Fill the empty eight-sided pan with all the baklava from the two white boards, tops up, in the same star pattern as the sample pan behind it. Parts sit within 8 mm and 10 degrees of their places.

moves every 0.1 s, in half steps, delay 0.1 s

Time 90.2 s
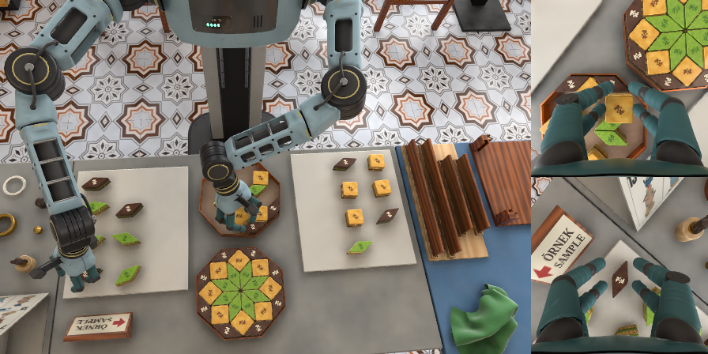C565 R400743293473592472428500569035t519474631i519526631m481526631r481474631e395663377 L499740329528592472428500431017t519519629i519485628m481473631r481527631e550666376

R500504500500498500500t500499500i500501500m500501500r500499500 L500504502500496502500
R498512500500496500500 L498512502500494502500
R498522500 L498526502
R500526502 L500538502
R500526502 L502544502
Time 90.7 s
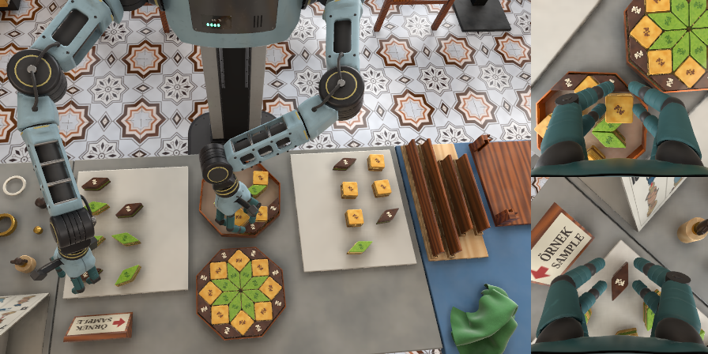C565 R400745292474592472427500568037t519473631i519526631m481527631r481473631e396664377 L499743329528592473430500429017t519519629i519485628m481473631r481527631e550668376

R502522502498498500500 L502540502
R500514502 L502528502
R502510504t500506500i500494500m500494500r500505500 L502516502t500501500i500499500r500488497
Rt500512500i500488500m500488500r500511500 L502508502t500504501i500495501m500508498r500492498
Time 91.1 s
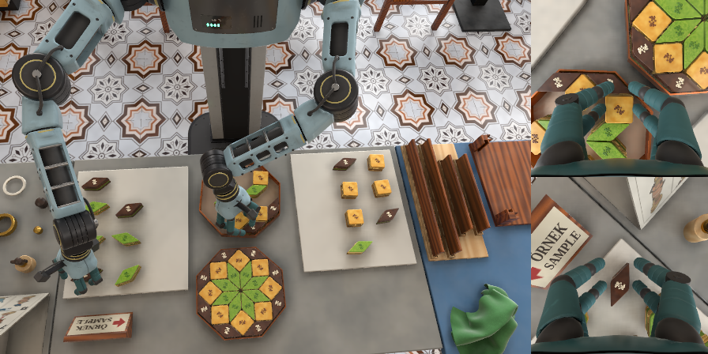C565 R400749292474592471426500568037t519473631i519527631m481527631r481473631e397666376 L499749329528592473430500429017t519519629i519485628m481473631r481527631e548671377

R502502504m500488500r500511500 Lt500509501i500488502m500501499r500500499
Rt500503499i500495499m500495499r500504499 Lt500512502i500484503m500495500r500505500
Rt500502498i500494497m500491496r500508497 Lt500510501i500486502m500494500r500506500
R502490502t500504497i500491495m500487494r500513495 L500492502
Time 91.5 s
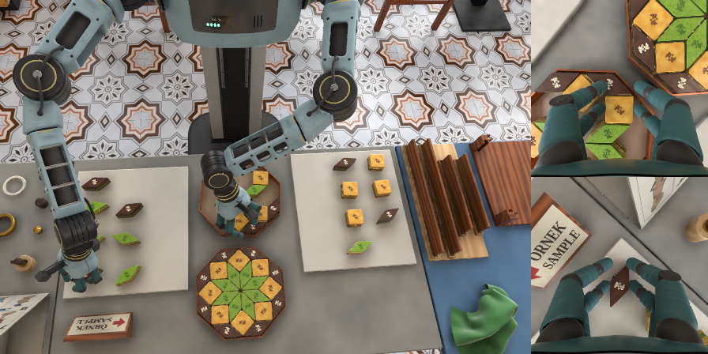C565 R400750292474592471426501568017t519483631i519516631m481521632r481478631e397667376 L499750329528592473430500429039t519529631i519474630m481471631r481529631e547672377

R502478502m500487495 L500484502
R502460502i500495498e494478498 L502470502m500499500r500501500
R504450506500502500500e492468498 L506462502500498500500
R520448513500506500500e492472498 L524462499500494500500
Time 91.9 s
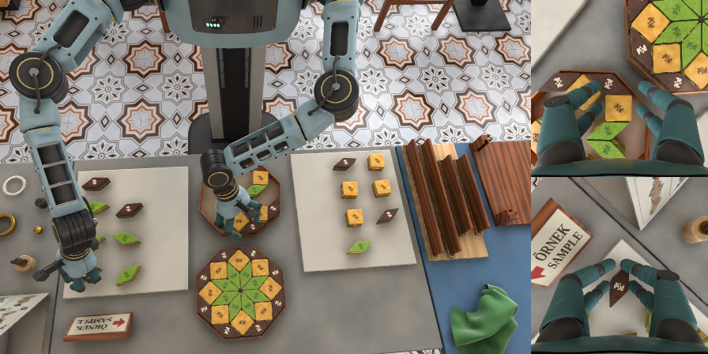C565 R400746292474592471426501568005t519488628i519509627m481520631r481479631e397665377 L499747328527592473430500429048t519532631i519468631m481467631r481533631e548671377

R545456522500512500500e500474494 L546468496500488500500t500495500i500505500m500505500r500495500
R579470533502522500500e514486489 L578478489500478500500
R606480544502530502500e529490481 L605484484500472500500t500495500
R624488552502536500500e541498474 L623490479500466500500i500504500m500504500r500496500
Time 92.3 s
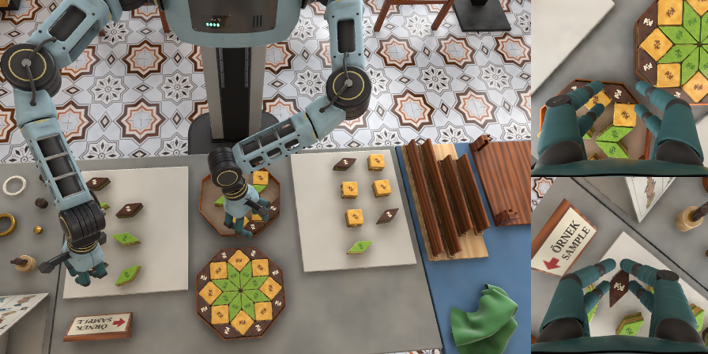C565 R408740295472592473432501573005t519488628i519508627m481520631r481479631e395660377 L506742327529592475435500424041t519529631i519471631m481471631r481529631e553668376

R632490555500538500500e549500472 L631492479500466500500t500494499i500509498m500509498r500491498
R632494557500540500500e563502468 L631494479500464498500t500498500i500503500m500503500r500497500
R632496559500540500500 L631496481500464498500t500501500i500499500m500499500r500501500
R634498559502540500500 L631498481500464498500i500496501
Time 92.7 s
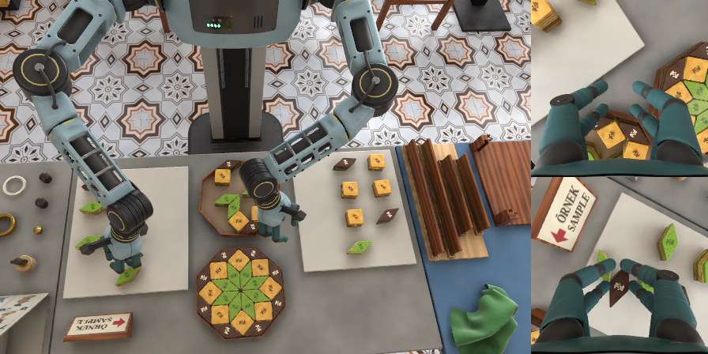C565 R428738304467592479449501586004t519488628i519508627m481520631r481479631e401660373 L527741324534592481451500413031t519524631i519477630m481476630r481524630e566666377

R634500559502540500500 L631500481500464500500
R634498559502540500500 L629500479500464500500
R634500557500538500500 L629500479500464500500
R634502559500538500500 L629500479500466500500
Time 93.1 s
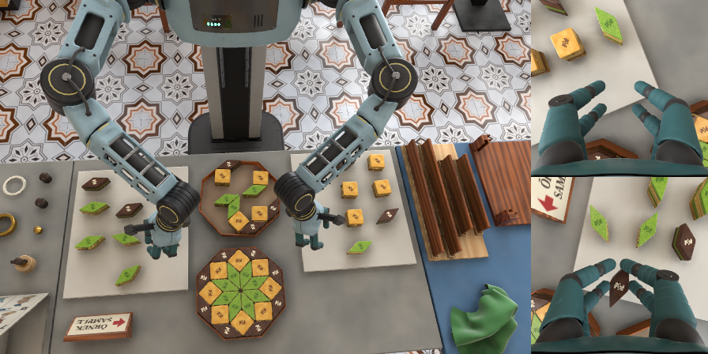C565 R450739313463592488469500595004t519488628i519508627m481520631r481479631e414661368 L548742320537592488470500405037t519527631i519474631m481473631r481527631e576665381

R632502557500538500500 L629502481500466498500
R630504557500538500500 L627502481500466498500
R624504556500536500500 L621504482498466498500
R602504546500530498500 L598504486498472498500
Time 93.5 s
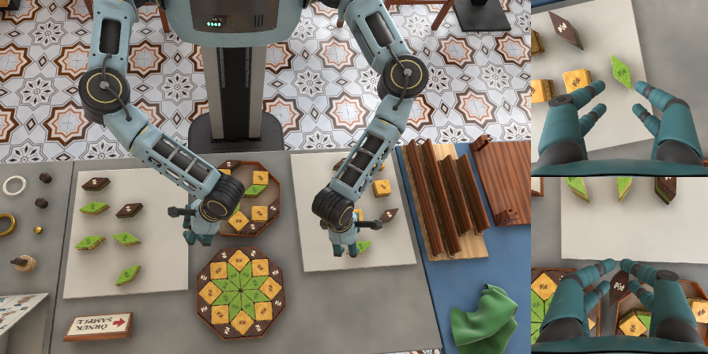C565 R471739322461592496490500600004t519488628i519508627m481520631r481479631e430664367 L569742317538592496489500401037t519527631i519473631m481473631r481527631e581665383

R575504535500522498500 L572502491498480498500
R543502520 L540500497
R518500511
R504498506500502500500 L504498500500498500500
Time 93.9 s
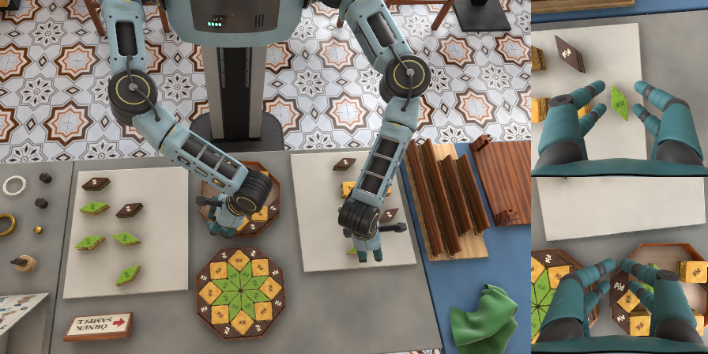C565 R483740328461592501502500600004t519488628i519508627m481520631r481479631e442667368 L581743315539592500500500400038t519527631i519473631m481473631r481527631e583666384

hold
L498498502
hold
hold
R496500502
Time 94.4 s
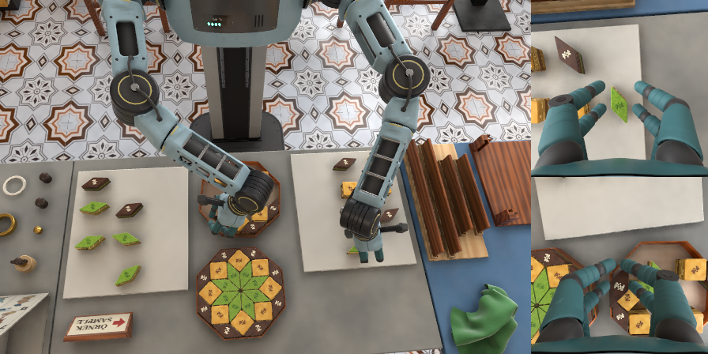C565 R484740328461592501503500600004t519488628i519508627m481520631r481479631e443667368 L582743315539592500500500400038t519527631i519473631m481473631r481527631e583666384

R494500500 L494496504
R492500500 L492496504
hold
hold
hold
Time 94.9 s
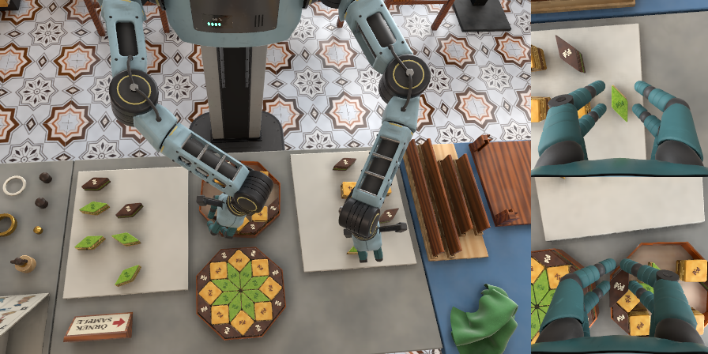C565 R483740328461592501503500600004t519488628i519508627m481520631r481479631e443667368 L581743315539592500500500400038t519527631i519473631m481473631r481527631e583666384

hold
R498504504 L500504502
R498512506 L502512502500498500500
R498528506 L502522502
R498540504 L500526502
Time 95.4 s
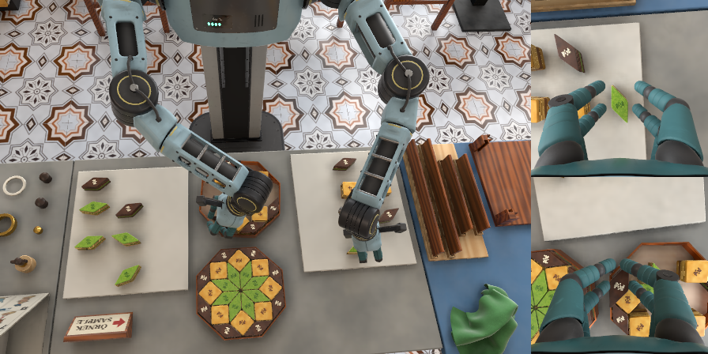C565 R483741328461592501503500600004t519488628i519508627m481520631r481479631e443667368 L581744315539592500501500400038t519527631i519473631m481473631r481527631e582667384

R498544502 L500526502
R498540502 L498522502
R498528502 L498516502
R498516502 L498510502t500495500i500506500m500505500r500495500
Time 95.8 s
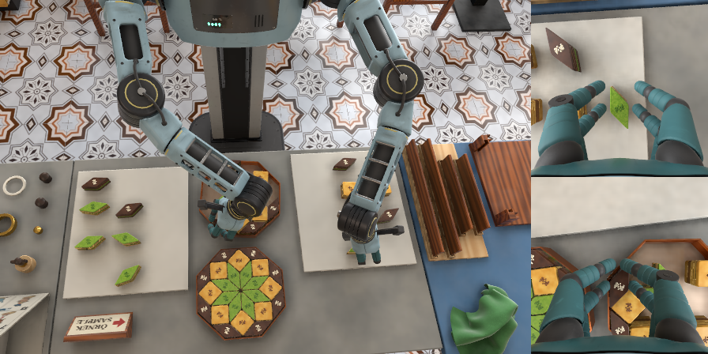C565 R483748328461592501503500600004t519488628i519508627m481520631r481479631e445671369 L581748315539592501501500400038t519527631i519473631m481473631r481527631e580669384

R498508504t500497501i500504501m500492497r500508497 Lt500489500i500512500m500511500r500489500
R498504502t500491502i500512503m500500499r500501499 L498502504t500488500m500511500
R498502502t500487503i500517504m500505500r500496500 Lt500499500i500503499m500502500r500498500
R498500502t500489502m500506500r500495500 Lt500499499i500505498m500506498r500494498
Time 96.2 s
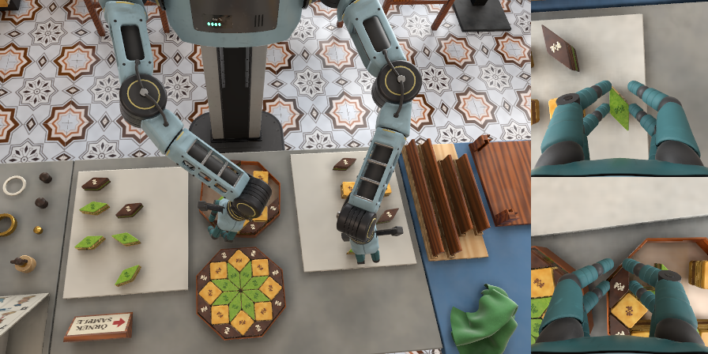C565 R483750328461592501503500600015t519483630i519514628m481521631r481478631e446672370 L581750315539592501501500400018t519517631i519483631m481479631r481521631e580670384

R498492502m500506501r500495501 L500492502t500497498i500508496m500511496r500489496
R498482502m500503500r500497500 L500480502t500494498i500510496m500512496r500487496
R498470502r500499500 L498462502i500507497
R494462504 L494448504t500498499
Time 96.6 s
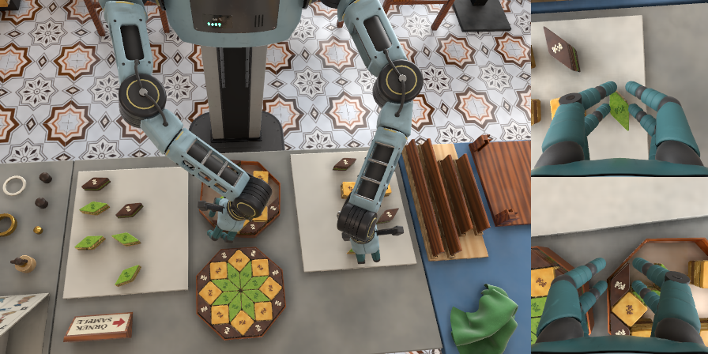C565 R483749328461592501503500600035t519474631i519525631m481526631r481474631e446672370 L581748315539592501501500400008t519514629i519490628m481480631r481521631e580669384

R478462507 L476448513500506498500
R458468510500498500500 L455456522500514498500
R430478513 L423468533500524500500
R407484515502496500500 L396480544500534500500
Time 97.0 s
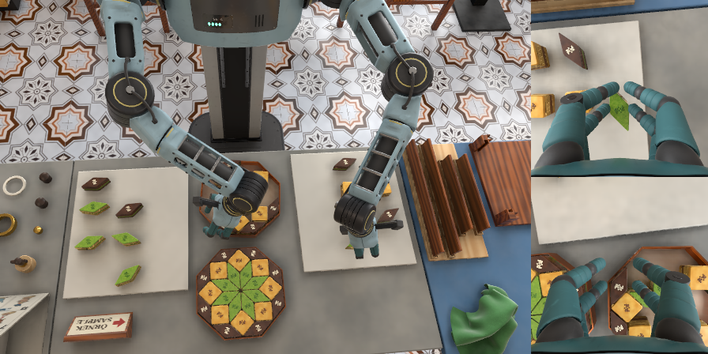C565 R479743329461592500502501600035t519474631i519525631m481526631r481474631e440668368 L577741317539592498497500400005t519513628i519492627m481480631r481520631e584665385

R391490520502494500500 L378486550500540500500
R383492522 L370492555500542500500
R381494522500494500500 L368496557502542500500
R381498522 L368498557502542500500e471496483
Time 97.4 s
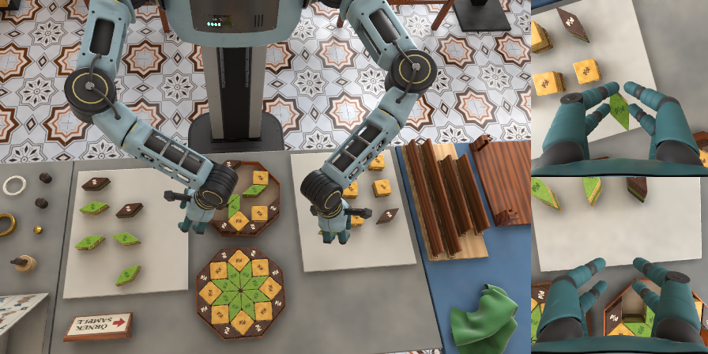C565 R463742331461592499499501600035t519474631i519525631m481526631r481474631e423665367 L558739324538592489475499403005t519513628i519492627m481480631r481520631e585663385

R383500520502496500500e401482528 L368500557502542502500e461498477
R383500520502496500500 L368500555502544502500
R383502520502494500500 L368502555502544500500
R383502522 L368502557502542500500
